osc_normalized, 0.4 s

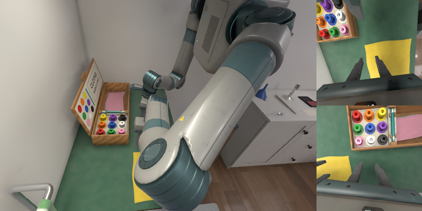R 372 29 914, 15 1 -99, -22 -97 -4, 46. L 372 204 914, 16 -1 -99, -99 0 -16, 46. Camera 429 639 1546, -17 -74 -65, -98 13 12

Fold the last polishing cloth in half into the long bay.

[-0.071, 0.153, -0.029, -0.062, 0.018, 0.439, 0.28, -0.072, 0.150, -0.032, -0.001, 0.030, -0.001, 0.27]
